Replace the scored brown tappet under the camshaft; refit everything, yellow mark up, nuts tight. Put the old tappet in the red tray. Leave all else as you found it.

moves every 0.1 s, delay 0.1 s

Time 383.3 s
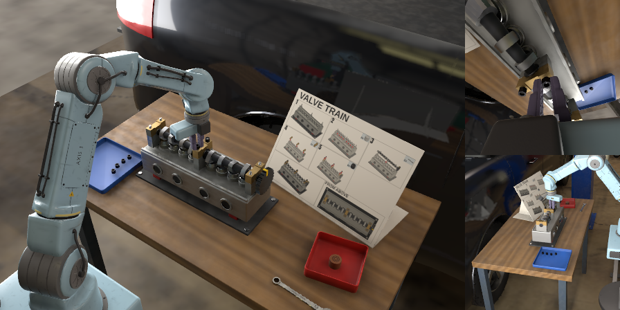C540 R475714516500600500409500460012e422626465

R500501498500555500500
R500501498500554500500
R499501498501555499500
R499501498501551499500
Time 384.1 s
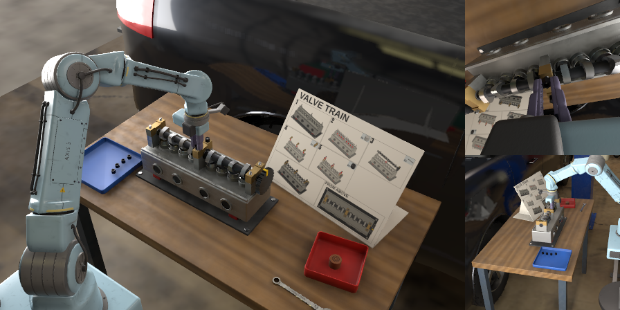C540 R475714514500600500423500564012e413630472

R500501501500500500510
R500501501500500500509
hold
hold
R501500500500496500500
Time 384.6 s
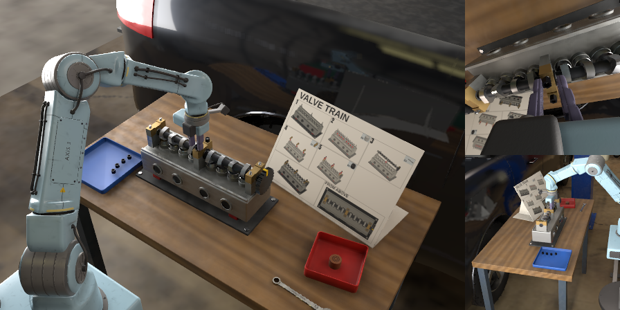C540 R475714514500600500424500564021e413630472

R502500499500490500500
R504500500500477500500
R503500502500460500500
R502499504500449500500
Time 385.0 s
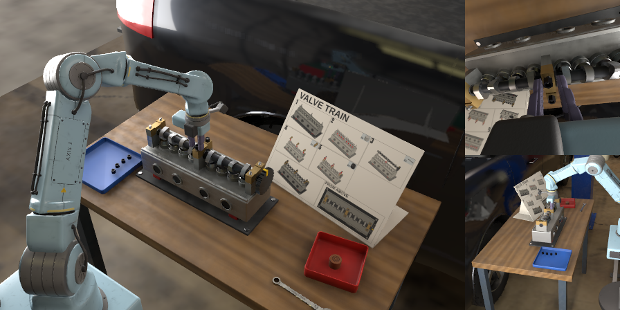C540 R476714514500600500410500543021e417629470

R501499504500445500500
R500500505500445500500
R499500505500445500500
R498500505499445500500
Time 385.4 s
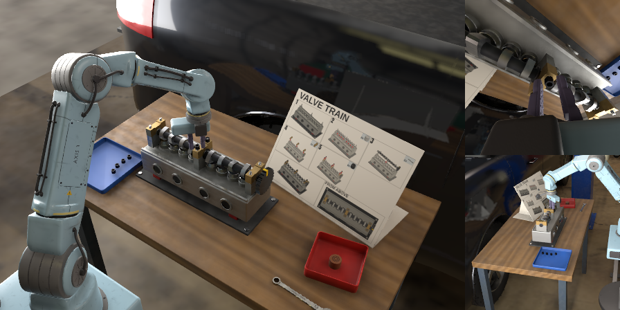C540 R476714516500600500407500463021e423627465

R497500503499445500500
R495500503499445500500
R495500502500444500500
R495500501500445500500
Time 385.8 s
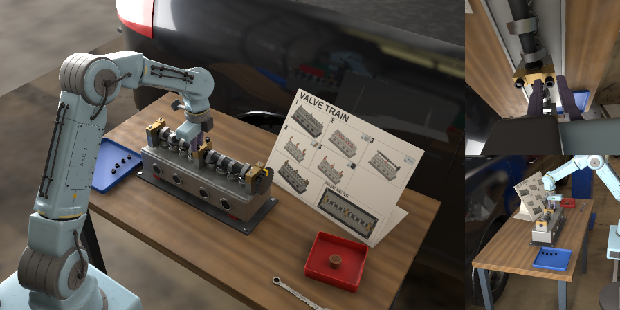C540 R475714518501600500456500410021e427626462

R495500500499445500500
R495500499499445500500
R496500498500445500500
R497500497500445500500
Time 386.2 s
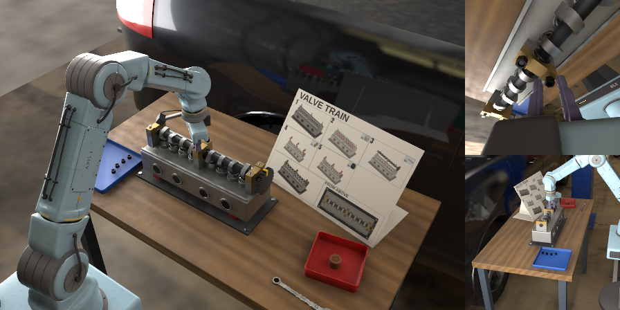C540 R472714518500600500547500412021e433624457

R496500496499445500500
R497500495499445500500
R499499495500445500500
R500500495500444500500
